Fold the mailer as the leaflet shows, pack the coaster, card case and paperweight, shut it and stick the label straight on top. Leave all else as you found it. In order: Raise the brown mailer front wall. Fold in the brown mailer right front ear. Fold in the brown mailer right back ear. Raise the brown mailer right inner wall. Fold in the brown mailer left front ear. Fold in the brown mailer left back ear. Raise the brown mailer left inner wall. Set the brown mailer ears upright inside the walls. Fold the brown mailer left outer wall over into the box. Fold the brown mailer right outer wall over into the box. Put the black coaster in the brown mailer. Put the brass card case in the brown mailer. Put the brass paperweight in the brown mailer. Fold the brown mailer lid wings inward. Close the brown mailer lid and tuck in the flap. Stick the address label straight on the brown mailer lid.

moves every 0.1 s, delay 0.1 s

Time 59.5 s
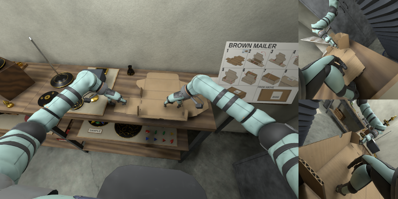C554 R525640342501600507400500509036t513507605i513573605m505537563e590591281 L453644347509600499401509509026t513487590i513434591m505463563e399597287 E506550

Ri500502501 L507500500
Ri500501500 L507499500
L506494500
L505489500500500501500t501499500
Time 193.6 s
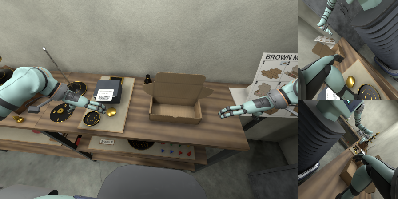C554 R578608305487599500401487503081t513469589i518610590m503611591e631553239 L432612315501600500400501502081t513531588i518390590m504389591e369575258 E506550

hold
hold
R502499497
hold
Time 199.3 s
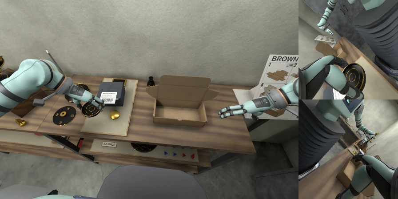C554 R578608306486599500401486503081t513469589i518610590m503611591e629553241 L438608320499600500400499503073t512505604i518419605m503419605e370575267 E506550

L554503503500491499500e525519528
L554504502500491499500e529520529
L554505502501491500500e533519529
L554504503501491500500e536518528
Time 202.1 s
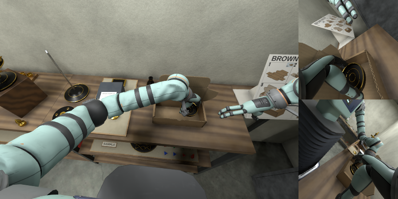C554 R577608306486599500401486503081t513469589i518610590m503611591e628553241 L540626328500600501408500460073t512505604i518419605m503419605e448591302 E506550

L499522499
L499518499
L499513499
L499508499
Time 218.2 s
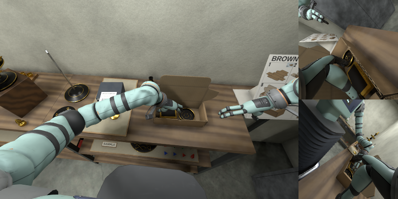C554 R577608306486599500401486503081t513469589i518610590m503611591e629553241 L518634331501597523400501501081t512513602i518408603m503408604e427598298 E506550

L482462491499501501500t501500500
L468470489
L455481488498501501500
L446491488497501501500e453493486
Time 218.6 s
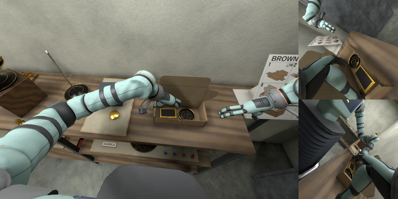C554 R577608306486599500401486503081t513469589i518610590m503611591e628553241 L511619327501597523400500502081t513513601i518408603m503408604e419591301 E506550

L443496489497502501500e451493480
L443497490e451490478
L444499493498501501500e453487475
L445501495498501502500e457485473
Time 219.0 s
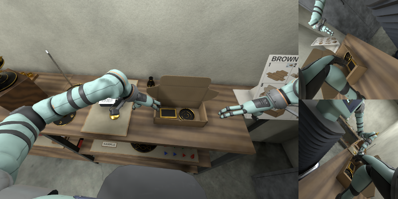C554 R578608306486599500401486503081t513469589i518610590m503611591e629553241 L488616323500598520400499504081t513513601i518408603m503408604e398587293 E506550

L445502497498501502500e460483471
L445503499498501501500e464482469
L445503500498501501500e468481469
L449503500498501501500
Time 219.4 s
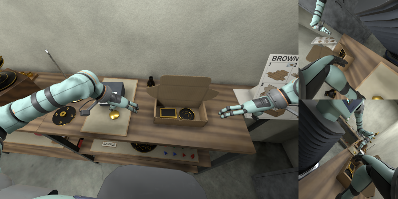C554 R578608306486599500401486503081t513469589i518610590m503611591e629553241 L464617321499598517400498506081t513513601i518408603m503408604e380580280 E506550

L469502500
L489500500
hold
hold
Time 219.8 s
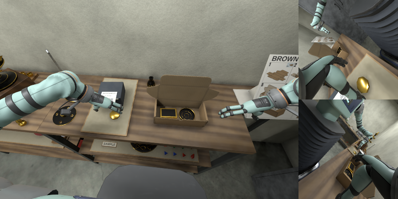C554 R578608306486599500401486503081t513469589i518610590m503611591e629553241 L450618322499599516400498507081t513513601i518408603m503408604e373575273 E506550

L501508502502493500500t499499501i500503501m500502501
L502517505503487499500t499493503i500508503m500508502
L502520506503485498500t500489503i500510502m500511501
L502520506503486499500t500498501i500499500m500499500
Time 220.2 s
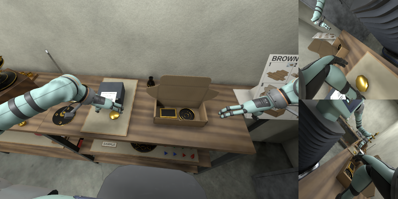C554 R578608306486599500401486503081t513469589i518610590m503611591e629553241 L451622323497598517400498497081t513512602i518411604m503410605e373578271 E506550

L501519506503490500500t500491502i500503501m500501500
L501517505502494500500t500502500i500504500m500504500
L501515504501497500500t500496500i500506500m500506500
L500513503t500496500i500501500m500501500
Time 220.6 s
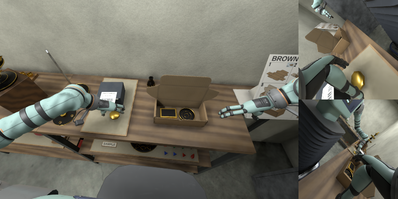C554 R578608306486599500401486503081t513469589i518610590m503611591e629553241 L451631326495598520402499481075t513504605i518417606m503415605e375585268 E506550

L500513503t500486501i500506501m500503500
L500512503t499500500i500501500m500501500
L500507501t500495500i500506500m500504500
Lt500505499i500497499m500500501
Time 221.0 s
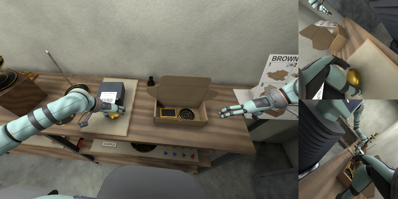C554 R578608306486599500401486503081t513469589i518610590m503611591e629553241 L452637328495598520402499480063t513497605i518423606m503419605e377589268 E506550

Li500496499m500499500
Li500495499
Lt500499500i500501500m500503500
Lt500492500i500508500m500509500
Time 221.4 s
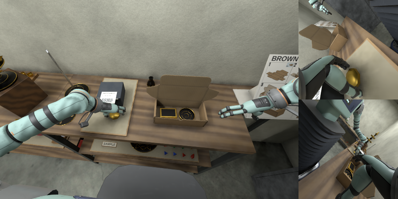C554 R578608306486599500401486503081t513469589i518610590m503611591e629553241 L452638328496598521402500480068t512501605i517422605m503419605e377589268 E506550

Lt500489500i500512500m500512500
Lt500489500i500513500m500512500
Lt500502500i500513500m500511500
Li501513500m500505500
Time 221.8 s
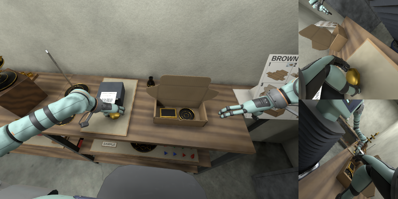C554 R577608306486599500401486503081t513469589i518610590m503611591e629553241 L452637328496598521402500480052t513493605i517425605m503431605e377589268 E506550

Lt500496499i501502500m500500499
Lt501485499i500506500m500502499
Lt501478497i500512499m500505498
Li500514499m500508498
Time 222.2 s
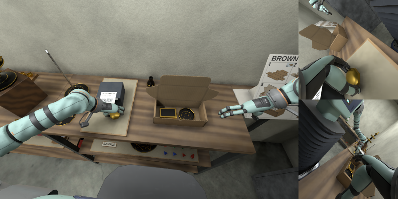C554 R577608306486599500401486503081t513469589i518610590m503611591e629553241 L452637328496598521402500480050t513492604i517428605m503432605e377589268 E506550

Lt500482497i500517498m501513497
Lm501515497
hold
Lt499482497
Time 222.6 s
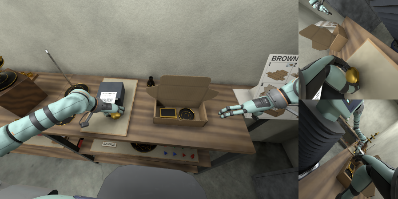C554 R577608306486599500401486503081t513469589i518610590m503611591e628553241 L452637328496598521402500480045t514489604i517431605m503431605e377589268 E506550

hold
L496500499
L497495498
L497487496
L500475493500500500500t499479497i500511499e494490501
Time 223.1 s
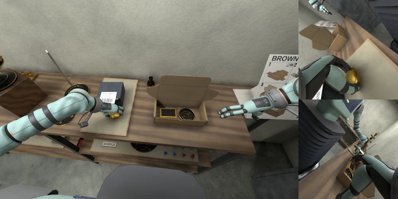C554 R578608306486599500401486503081t513469589i518610590m503611591e629553241 L452636328495598520402500480045t514491604i518433605m503433605e377588267 E506550

L503466489e493486502
L504461486
L507461486
L519467490
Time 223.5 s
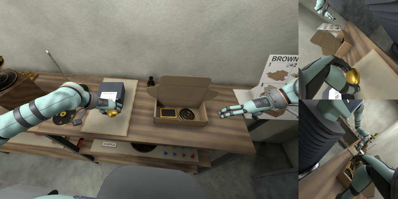C554 R578608306486599500401486503081t513469589i518610590m503611591e629553241 L453622323495598521402500480045t513491604i518434605m503433605e374582268 E506550

L532476494
L542486497
L547493500e535520534
L548496501
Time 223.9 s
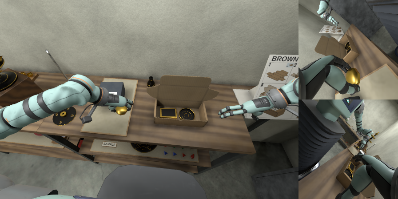C554 R578608306486599500401486503081t513469589i518610590m503611591e629553241 L468614321495598520402499480045t512491604i518434605m503434605e379581279 E506550

L547497501
L546498503
L544499505
L541500507
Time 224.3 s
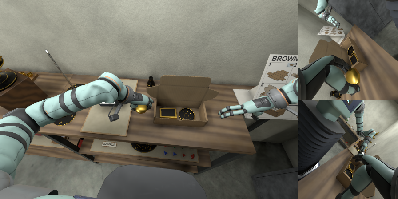C554 R577608306486599500401486503081t513469589i518610590m503611591e629553241 L489614323495598520402499480045t512491604i518434605m503433605e397588292 E506550

L540501508e540508515
L539501510e540507512
L538501510
L537502511
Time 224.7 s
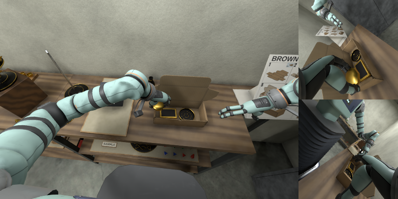C554 R577608306486599500401486503081t513469589i518610590m503611591e629553240 L507615327495598520402499480045t512491604i518434605m503433605e415591300 E506550

L534502510
L520500506
hold
hold
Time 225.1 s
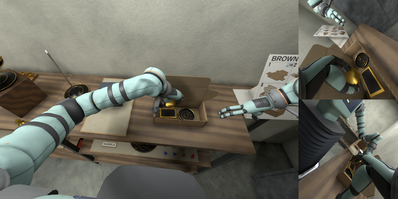C554 R577608306486599500401486503081t513469589i518610590m503611591e628553240 L519616330495598520402499480045t512491605i518434605m503433605e428590303 E506550

hold
L499498499t501478497m500511498
hold
L500505500
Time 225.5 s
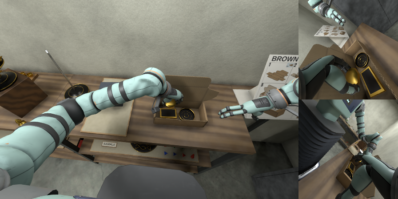C554 R577608306486599500401486503081t513469589i518610590m503611591e629553241 L519616330496598520402500480045t512491605i518434605m503433605e428591303 E506550

L499516501
L499525502
L499528501
L499527500
